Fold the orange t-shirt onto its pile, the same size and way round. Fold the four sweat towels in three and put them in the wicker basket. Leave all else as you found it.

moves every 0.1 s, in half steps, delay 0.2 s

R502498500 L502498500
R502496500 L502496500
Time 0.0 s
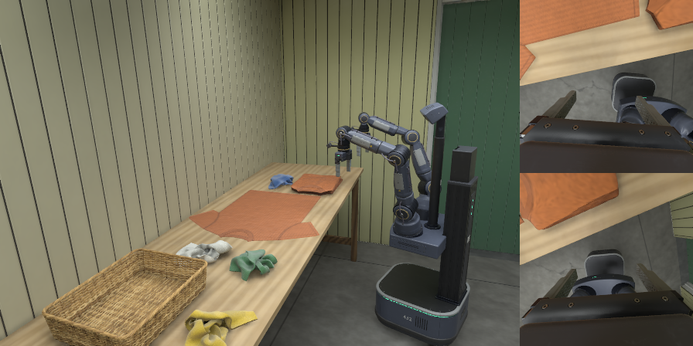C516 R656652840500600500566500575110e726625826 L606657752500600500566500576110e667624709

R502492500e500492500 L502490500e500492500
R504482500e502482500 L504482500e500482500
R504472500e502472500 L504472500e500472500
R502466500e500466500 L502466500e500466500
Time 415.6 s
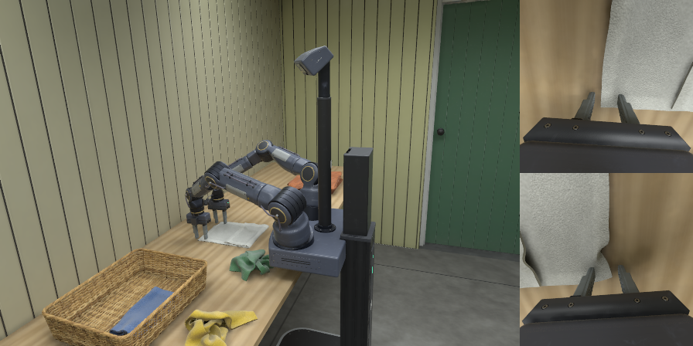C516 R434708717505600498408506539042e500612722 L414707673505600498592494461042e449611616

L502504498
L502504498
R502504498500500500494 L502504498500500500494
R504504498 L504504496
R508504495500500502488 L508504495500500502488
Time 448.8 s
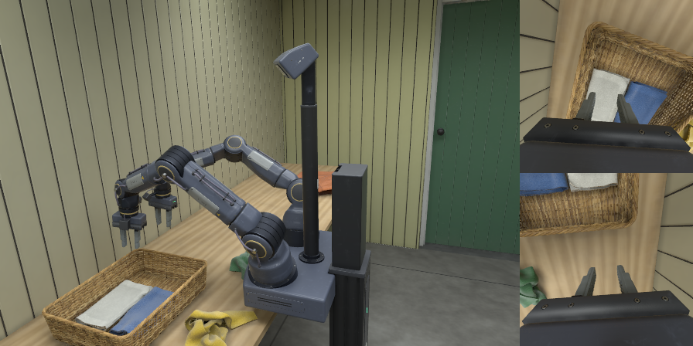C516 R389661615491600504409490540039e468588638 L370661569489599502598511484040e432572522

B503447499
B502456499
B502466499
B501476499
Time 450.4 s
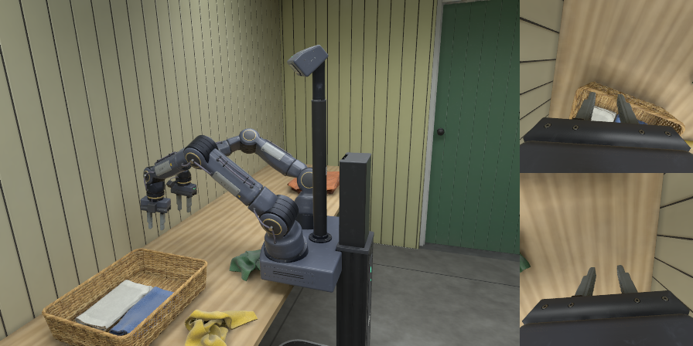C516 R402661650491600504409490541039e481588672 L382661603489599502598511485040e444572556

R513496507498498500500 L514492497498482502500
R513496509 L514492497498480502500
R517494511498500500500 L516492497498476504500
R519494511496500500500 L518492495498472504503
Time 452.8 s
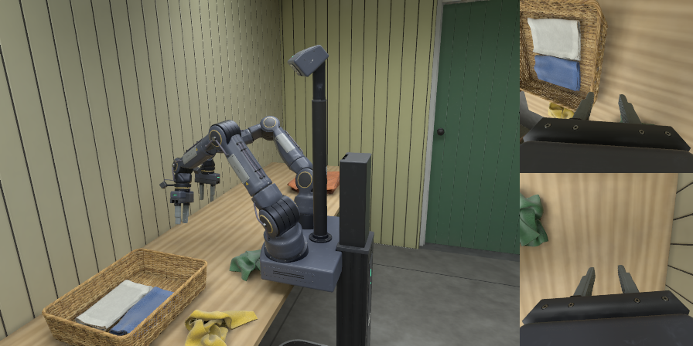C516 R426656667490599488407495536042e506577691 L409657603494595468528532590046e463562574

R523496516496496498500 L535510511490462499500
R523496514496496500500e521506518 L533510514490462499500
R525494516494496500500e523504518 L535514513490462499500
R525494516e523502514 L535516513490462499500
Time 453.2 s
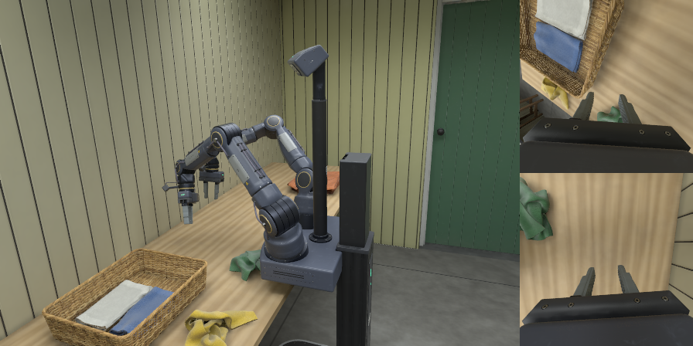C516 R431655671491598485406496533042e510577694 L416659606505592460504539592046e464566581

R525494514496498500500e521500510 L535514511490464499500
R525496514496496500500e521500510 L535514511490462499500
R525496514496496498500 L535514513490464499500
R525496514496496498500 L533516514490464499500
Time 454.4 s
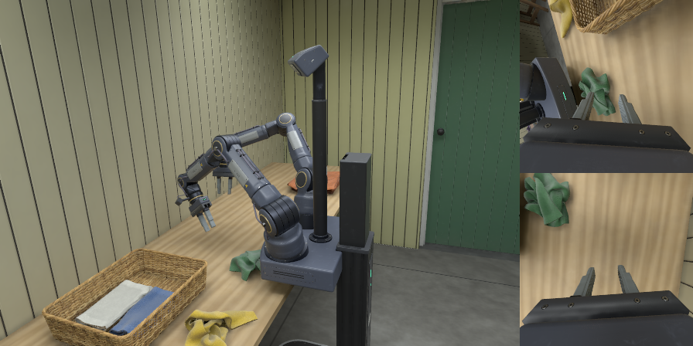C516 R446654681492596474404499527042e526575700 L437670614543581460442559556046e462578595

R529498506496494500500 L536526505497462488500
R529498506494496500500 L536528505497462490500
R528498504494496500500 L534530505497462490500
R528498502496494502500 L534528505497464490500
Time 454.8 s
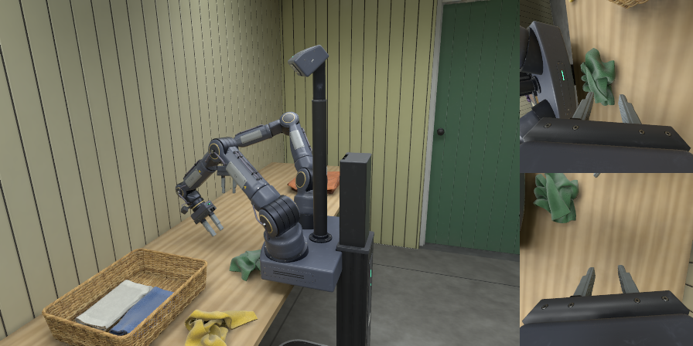C516 R452653682493595471403500522042e530575701 L444675615559576472434565537046e458580595

R526498502496494502500 L532528504497466490500
R526498502496494500500 L530528502497468492500
R524498502496496500500 L528526502497472492500
R522498500498496500500 L526524502497474492500
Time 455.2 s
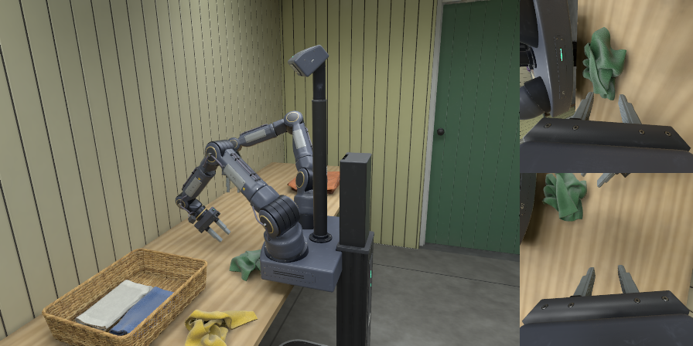C516 R457653684493594467402500519042e535574701 L451681617569571486431570518046e455582593

R520500501498496500500 L522522500500476494500
R520500499498496500500 L520520501500476496500
R518498499496498500500 L518518501500480496500
R516498499498498500500 L516516499498482496500
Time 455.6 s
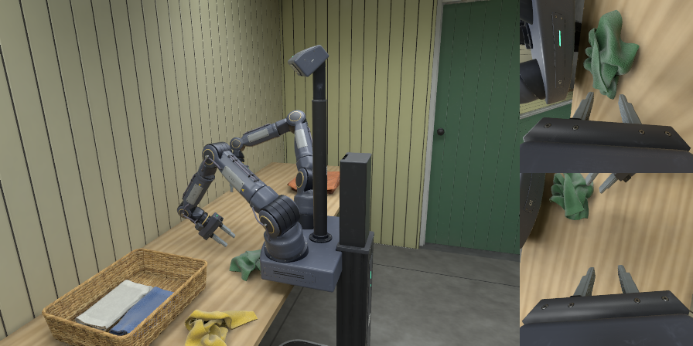C516 R461653684494594465401500516042e539573701 L456686617574567498433574504046e453584592

R512498499498498500500 L512514499498486496500
R510498497 L510512499500488496500
R508498497500498500500 L510508499500490498500
R506498498500498500500 L508506497500492498500
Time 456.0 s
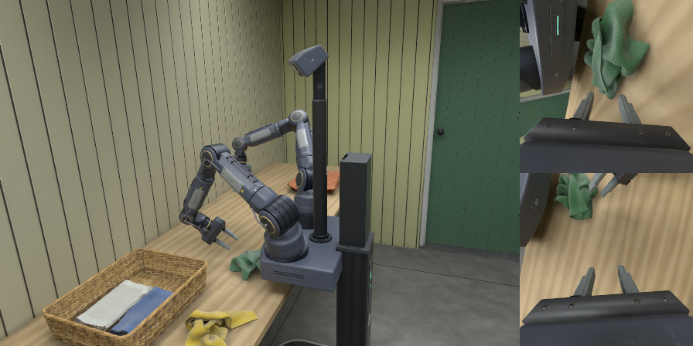C516 R464653685494593463401500515042e541573701 L459690618576565506435576495046e451585591

hold
R502498498
hold
hold
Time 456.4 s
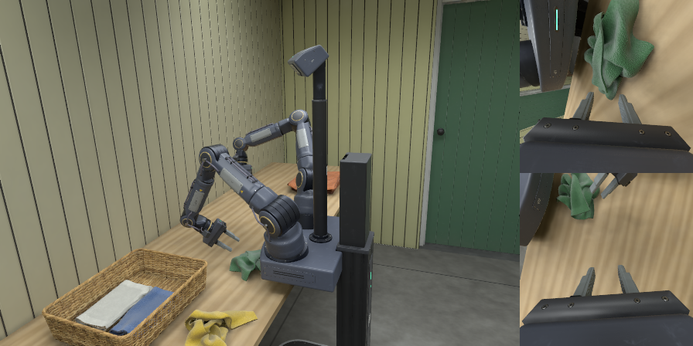C516 R465653685495593463401500514042e542573701 L460691618576564510436577492046e450586591

hold
hold
R502498496 L500500496
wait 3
L504502502500502498500
L506506504502502496497
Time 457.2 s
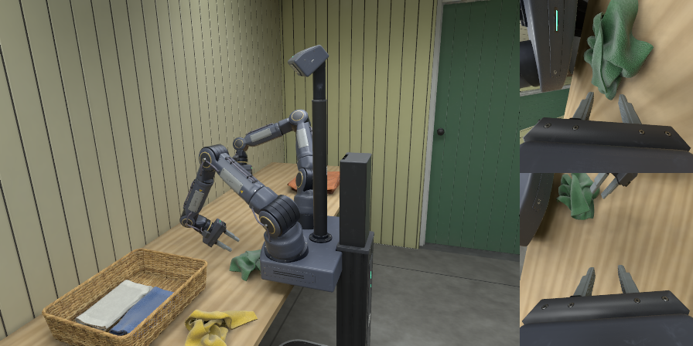C516 R465653684495593463401500514042e542573701 L460691618576564510436577492046e450586591

L508510505501504492500
L512512505501504492500
L515514507501504490500
L517514507501504490496
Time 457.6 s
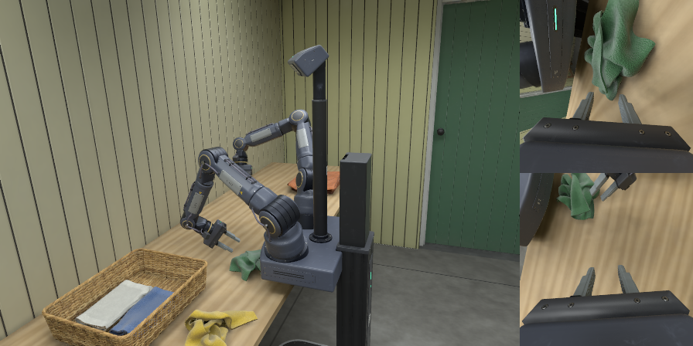C516 R465653684495593463401500514042e542573701 L461693619579561508439579494045e449589592

L516514505501504490500
L520512505501502492500
L526514502501502492500
L528514500501500492500
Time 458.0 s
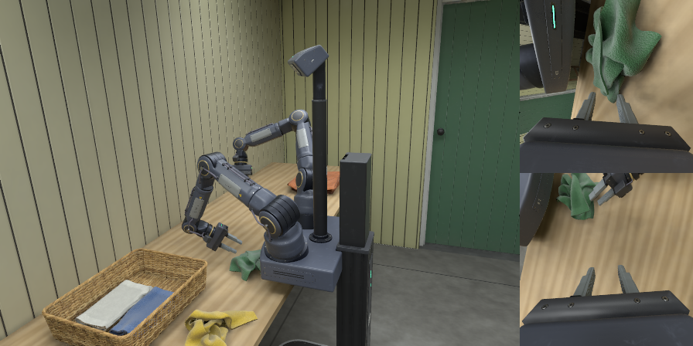C516 R465653684495593463401500514042e542573701 L464696620583555506445583496039e447594594

L526510498501500492500
L520506499502500496497
hold
L504500498500500500500
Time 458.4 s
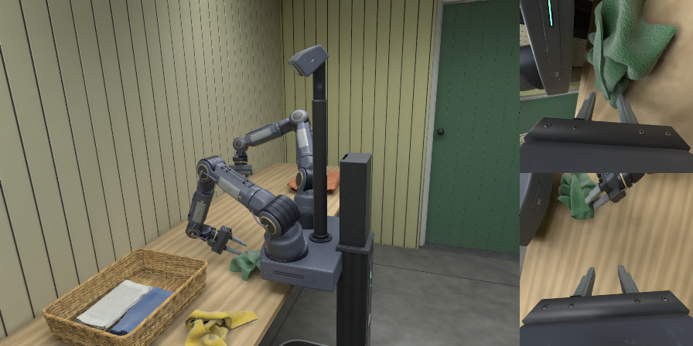C516 R465653684495593463401500514042e542573701 L469698621586550506450586497039e446598595

hold
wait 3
L506498498500500498500
L512500499
L518500499500500498500
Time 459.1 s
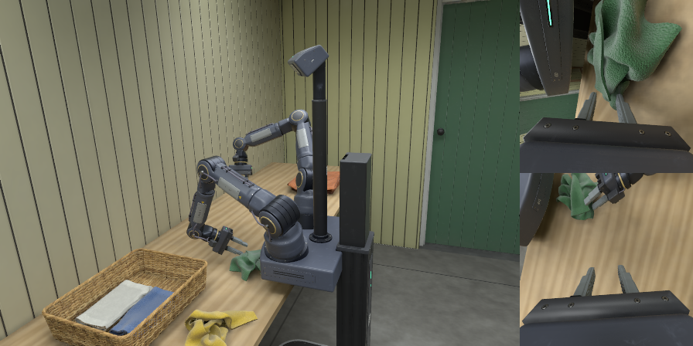C516 R465653684495593463401500514042e542573701 L470699621586550506450586497036e446598595

L520498501502500498500
L520498501502500498500
L520498499500500498500
L520498499500500498500
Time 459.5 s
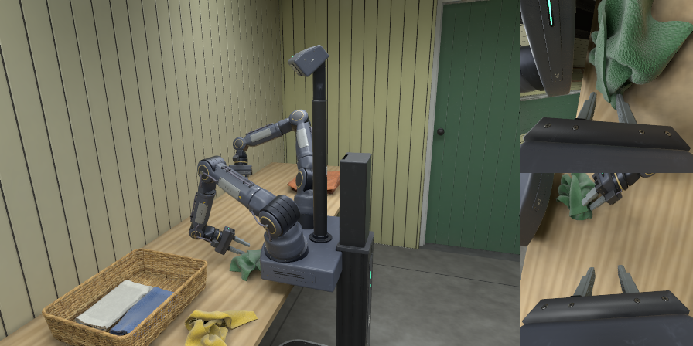C516 R465653684495593463401500514042e542573701 L473699621587549506451587497036e446599596

L520498499500500498500
L516498497
L512496497500500498500
hold
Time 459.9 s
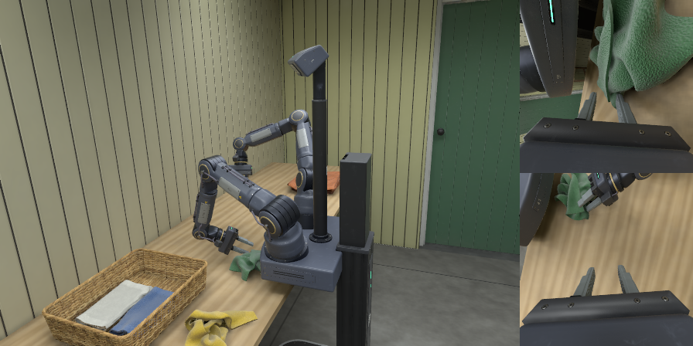C516 R465653684495593463401500514042e542573701 L477699621588548506453588497036e447598596

L502498498
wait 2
L502498498
L502498500
L502496502
L502494504502500500500
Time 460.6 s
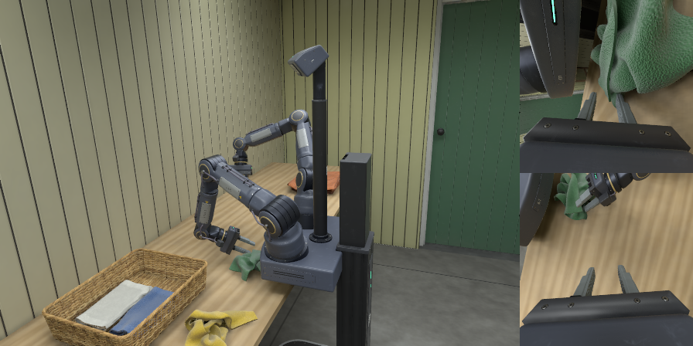C516 R465653684495593463401500514042e542573701 L479698621588547506453588496036e447598596

L504494504
L506496502
L510498499
L512498499
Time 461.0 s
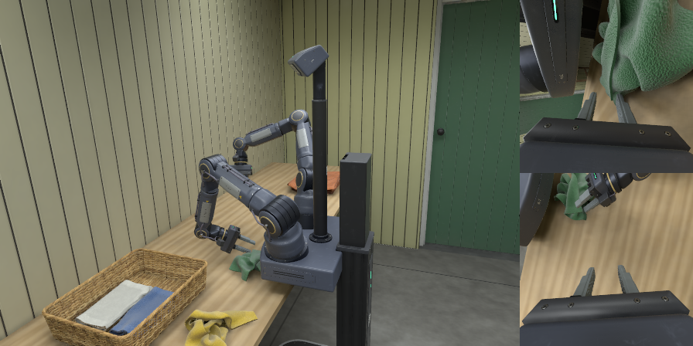C516 R465653684495593463401500514042e542573701 L479697622588547507453588497036e447597596

L512498497
L510496497
L510496495
L510494495
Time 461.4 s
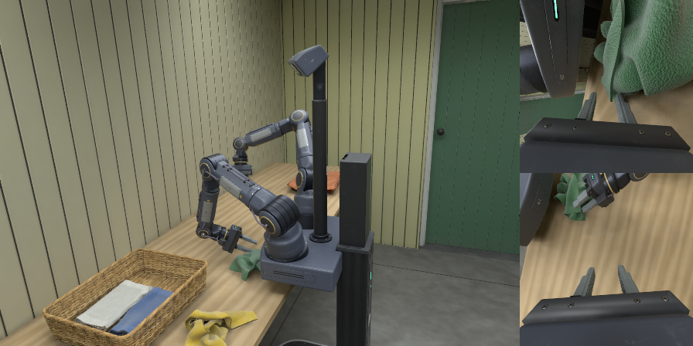C516 R465653684495593463401500514042e542573701 L481697622588547507453588497036e448597597

L510494495
L510492497
L510494497
L508494497
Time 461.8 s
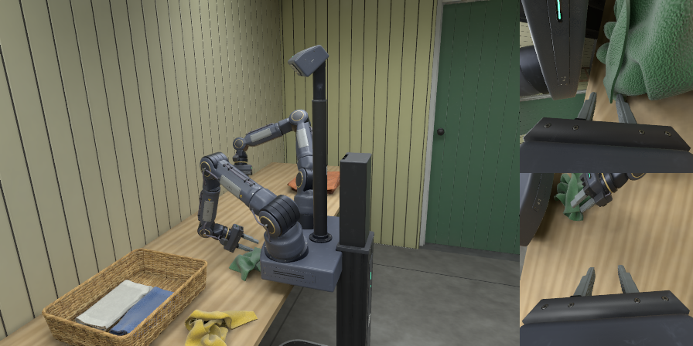C516 R465653684495593463401500514042e542573701 L483696622588547507453588497036e449596597

L508494495
L508494495
L508496497
L508496497
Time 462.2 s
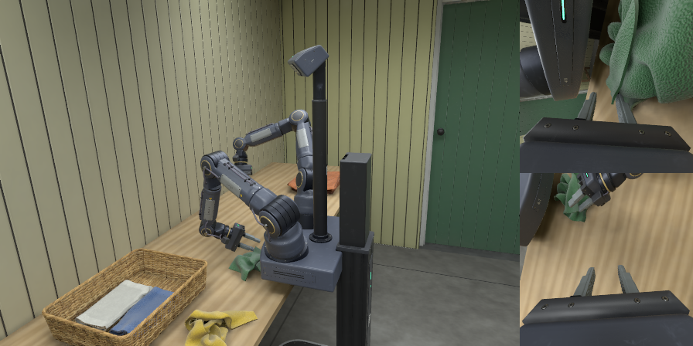C516 R465653684495593463401500514042e542573701 L484695622588547507453588497036e449594597

L506498498
L504498498
hold
hold
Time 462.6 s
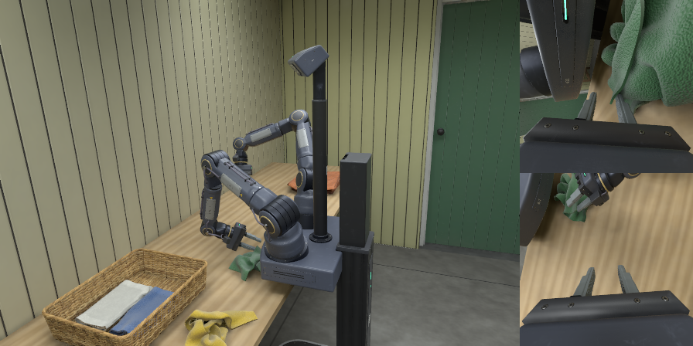C516 R465653684495593463401500514042e542573701 L486695622588547507453588497036e450593597

L502502498
L502506500500500500493
L502508500
L504508500500500502485
L504506500
L506506500500500500477
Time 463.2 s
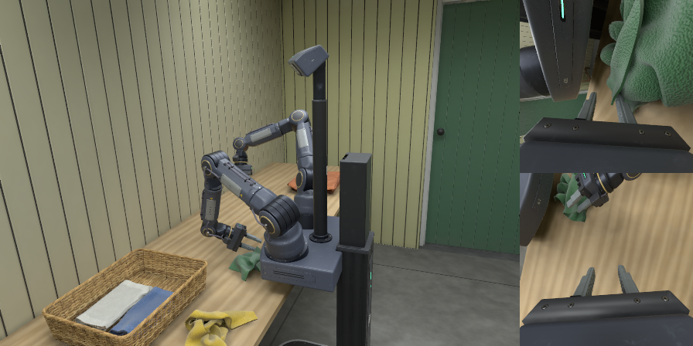C516 R465653684495593463401500514042e542573701 L486696622588547506454588497036e450594597

L504506500
L504506498500500500488
L502504498
hold
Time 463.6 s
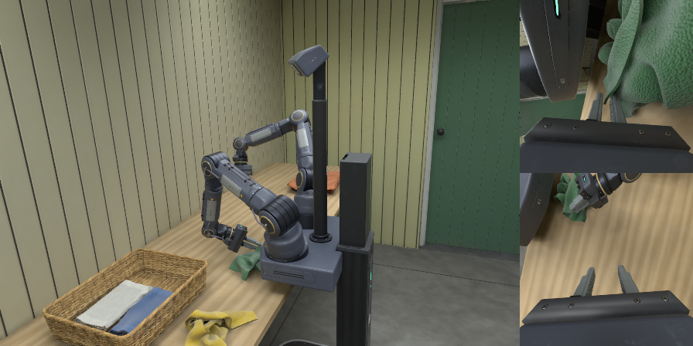C516 R465653684495593463401500514042e542573701 L487697622588547506453588497013e450595598

L500500498
hold
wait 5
R500500496498500500500 L500494496500500502500
L498486496500500504500
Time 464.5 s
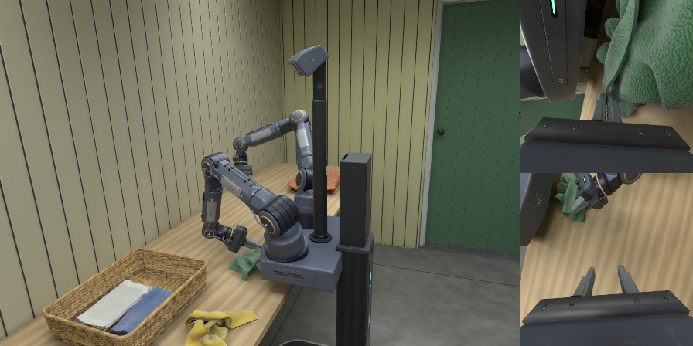C516 R465653684495593463401500514042e542573701 L487698622588547506453588497003e450596598

R500498496496502500500 L496478496501500508500
R500496494494502502500 L496472496501500510500
R499498492492504503500 L494464494499500512500
R499500492492504503500 L489458493499500514500e531446490
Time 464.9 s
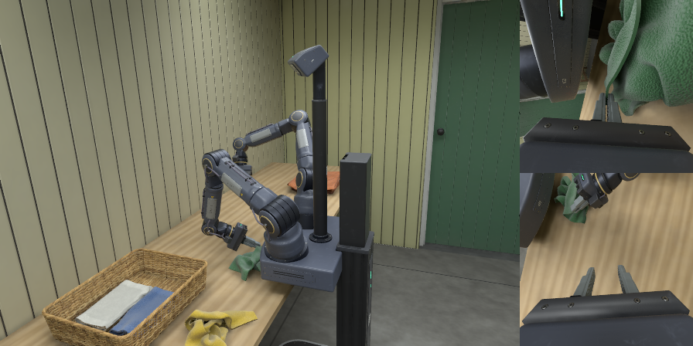C516 R465653684495592461401500514042e542573701 L486695622586550507450586497003e451593597

R499498492490504501500 L487454491499500516500
R499498490488504501500 L483450489499500518500
R497498490488504503500 L481450487499502518500
R497498490488504503500 L481450485499504516500
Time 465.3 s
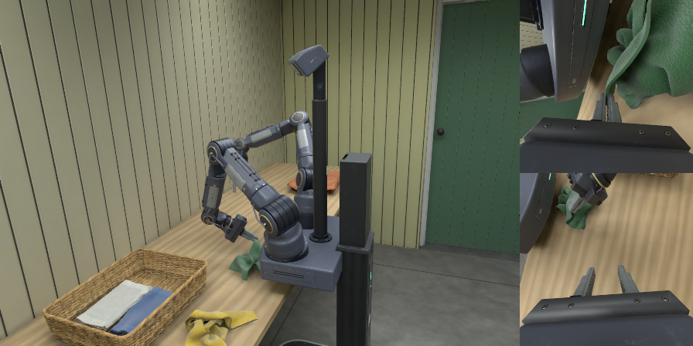C516 R464653683492589455401500517042e543574703 L483686621580559507441581496003e457581594

R499498488490504503500 L479452484499504514500
R501498486488504503500 L475452482499504514500
R501498486488504503500 L474452480499504514500
R503498488488504503500e509516511 L472452478499504514500
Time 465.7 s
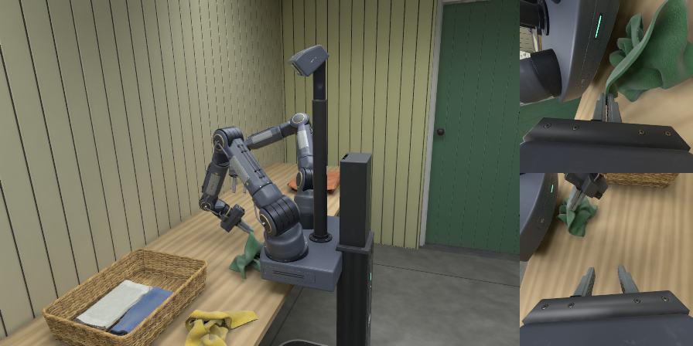C516 R464653681489585448402500520042e543577704 L479676618573568505432573497003e464570588

R503498486490504503500e511516511 L470452478499502516500
R505498486490506503500e511512509 L470454476499502516500
R505498484488504503500e509510507 L470454476499504514500
R505500484488504503500 L470452478499504514500
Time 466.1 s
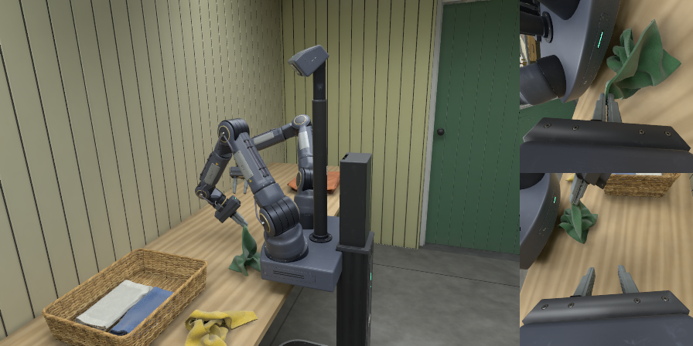C516 R464653679486580442403499523042e546579706 L473666614565576503424565498003e470561581

R505500482488504503500 L470452480499504514500
R507498481488504503500 L475450482499504516500
R507498481488504503500 L475450482499504516500
R505498484490504503500 L475448484501504514500
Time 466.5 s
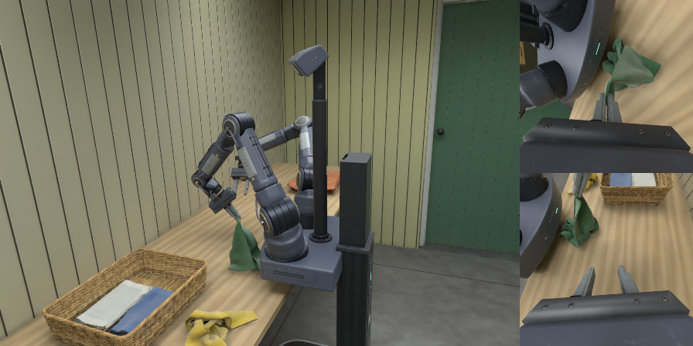C516 R465654676482574436403500526042e548581707 L466657610558582501418558500003e476555574

R505498484490506503500 L473450486501502512500
R505498482488506503500 L475450486501504512500
R507498479488504505500 L477450486499504514500
R505498480490504505500 L477448486499504514500
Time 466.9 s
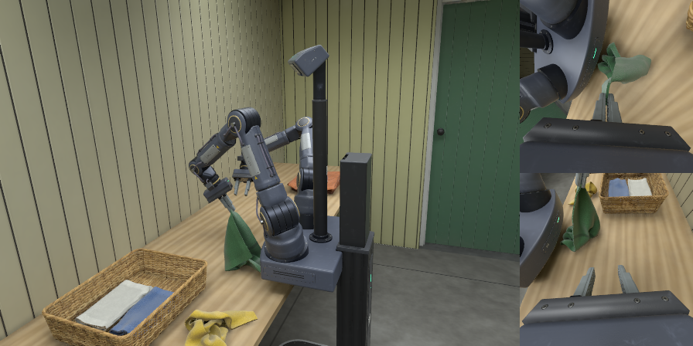C516 R466653673479569431404500530042e550583708 L461646608549587500413549501003e481551566

R507498479490504505500 L477448486501504514500
R507500479488506503500 L475448486501504514500
R506500477488506503500 L477448488501502514500
R504498478490504505500 L477448488501502512500
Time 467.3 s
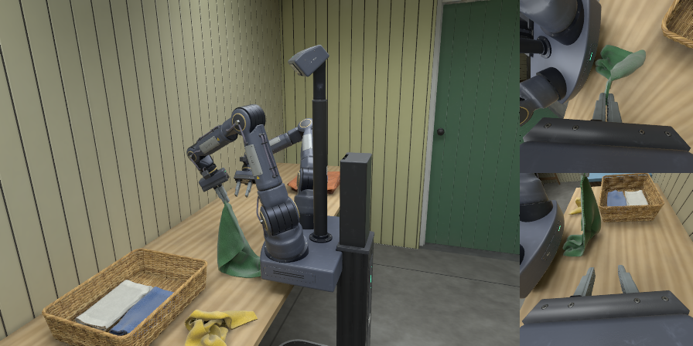C516 R467653669474562426405499532042e553585710 L456635605540592499409540504003e485548559

R506498477490504505500 L479450490501504512500
R507498479490504503500 L479454490499504512500
R507498481492504503500 L483460491499502510500
R505498484494504502500 L485466491501502508500
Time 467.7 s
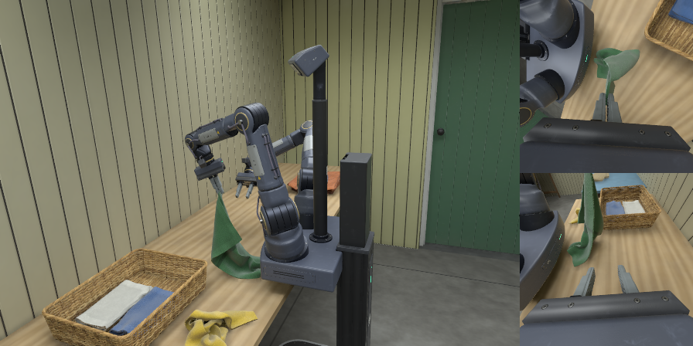C516 R468654665470556423407500536042e556587711 L451625603532595499405532506003e487546554

R505498486494502502500 L489470493501502508500
R505500488494502502500 L492476495500502506500
R503500490 L494482494500502504500
L496486496500502504500
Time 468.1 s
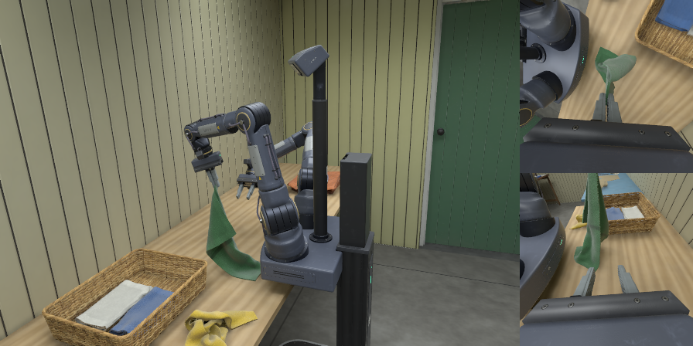C516 R468653662468551421407500538042e558589711 L448618602526597498404526508003e489546551

R502498494 L498492496
hold
R502498496498500500500
hold
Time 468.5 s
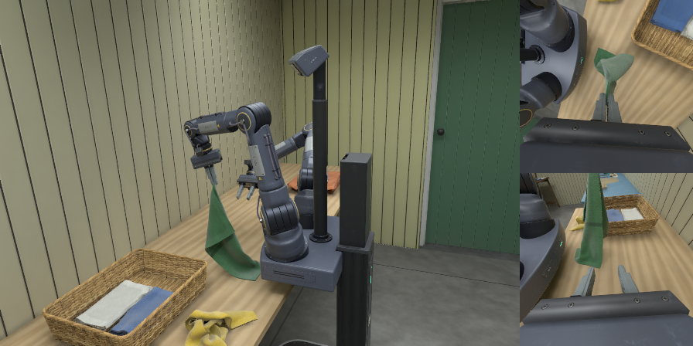C516 R469654661467550420408500539042e559590712 L447616602524597498403524509003e489546550

R502498498500500500500
hold
hold
hold
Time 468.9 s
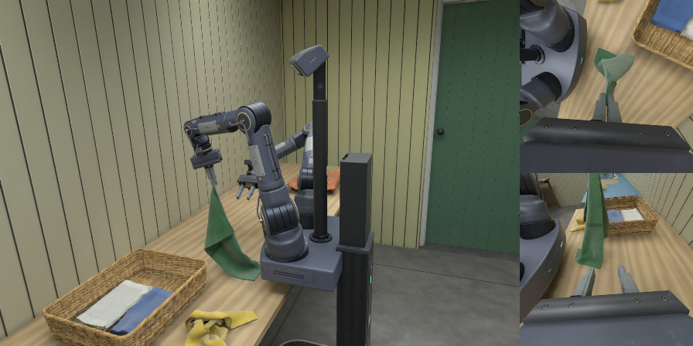C516 R469653661467550420408500539042e559590712 L447616602524597498403524508003e489546550

hold
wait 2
L504492498
L504484500500502500500
L506476502500504500500
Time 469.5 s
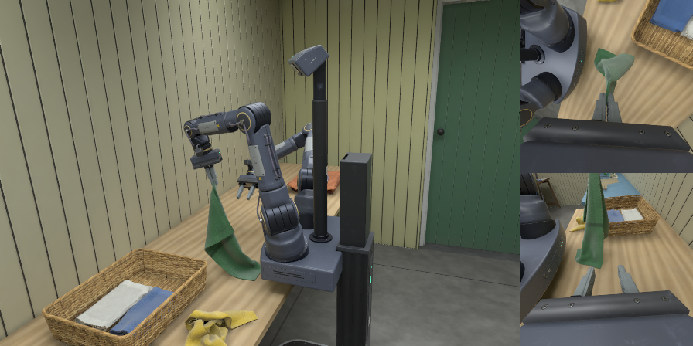C516 R469653661467550420408500539042e559590712 L447616602524597498403524508003e489546550

L508472503500506500500
L510466503500508500500
L508460503500508500500
L510458503500510498500
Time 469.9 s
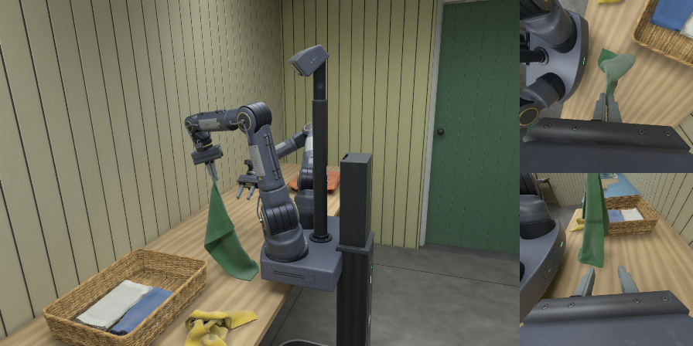C516 R469653661467550420408500539042e559590712 L448611603524597497404525512003e490546550

L512458505500512498500
L512458505500512500500
L510464503500512500500
L510468501500514500500
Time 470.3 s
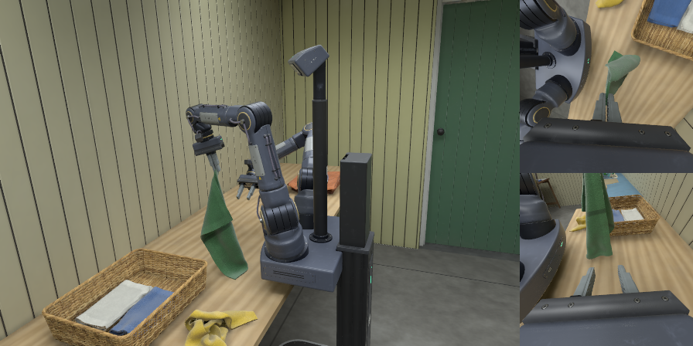C516 R469653661467550420408500539042e559590712 L450603605525597495405525519003e490546551

L508470503500516502500
L508472503500516502500
L510474501502516502500
L508474501502516502500
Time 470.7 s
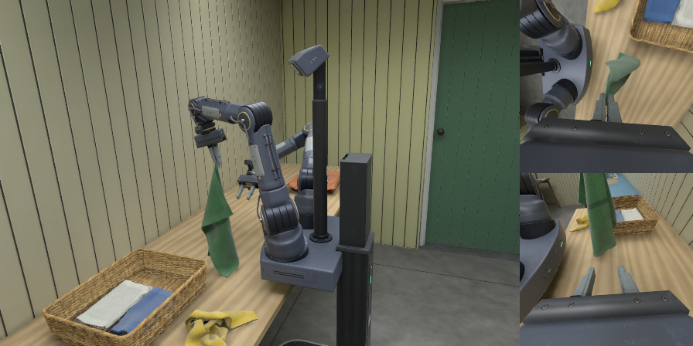C516 R469653661467550420408500539042e559590712 L451596606523597493407524528003e490546552

L508476499502518502500
L506480502500516502500
L506482500500514502500
L506486500500514502500
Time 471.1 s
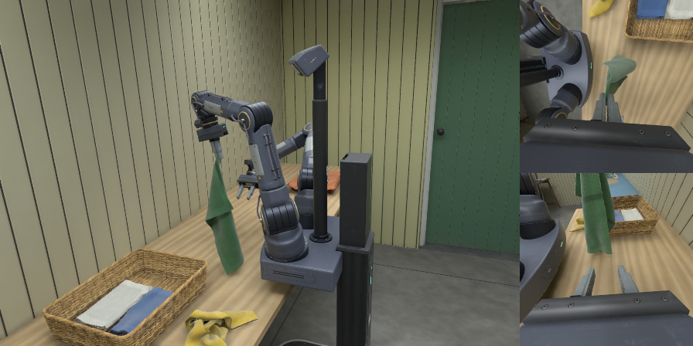C516 R469653661467550420408500539042e559590712 L453591607521597491411523539003e491546552

L506488500500512502500
L506492500502510502500
L504494500502510502500
L504496498500508502500
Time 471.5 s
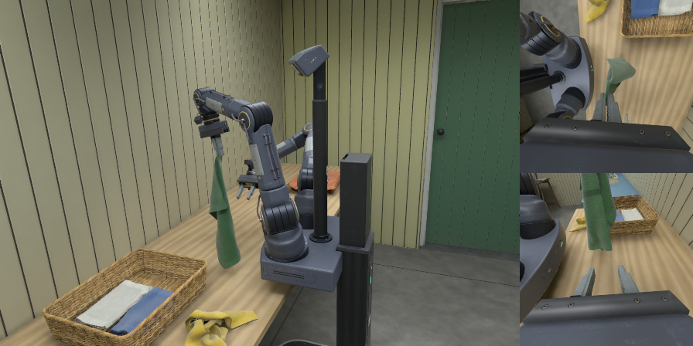C516 R469653661467550420408500539042e559590712 L454588607519598489414522547003e491546553

L502496498500506500500
L502496496500506500500
L502498496
hold
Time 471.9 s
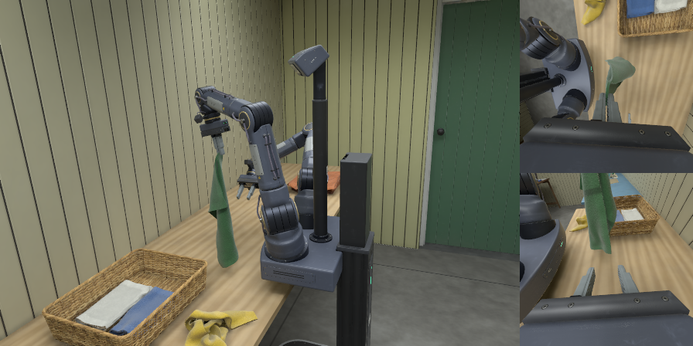C516 R469653661467550420408500539042e559590712 L454588608518598489417521552003e491546553

hold
hold
hold
hold
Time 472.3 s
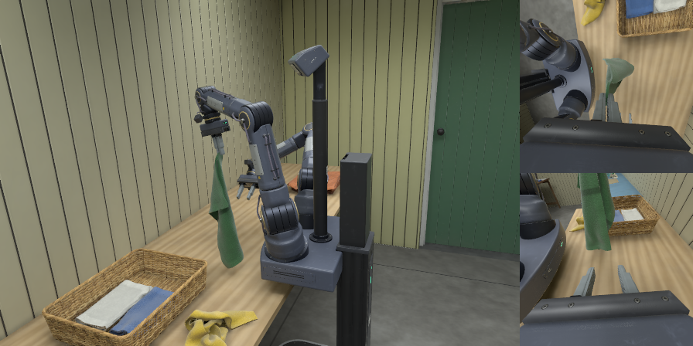C516 R469653661467550420408500539042e559590712 L454588607518598489418521552003e491546553

L502498496
hold
hold
hold
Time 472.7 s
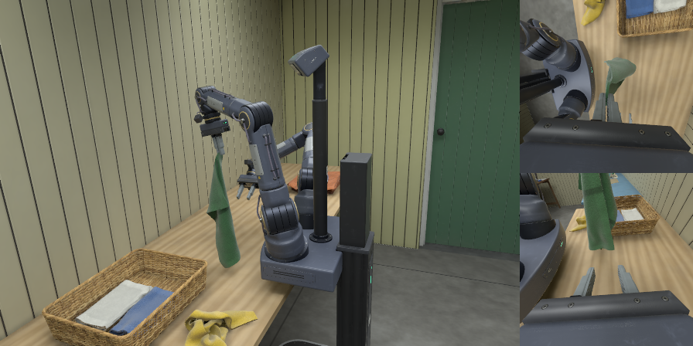C516 R469653661467550420408500539042e559590712 L454588607518598489417521552003e491546553

L502500496
hold
hold
hold
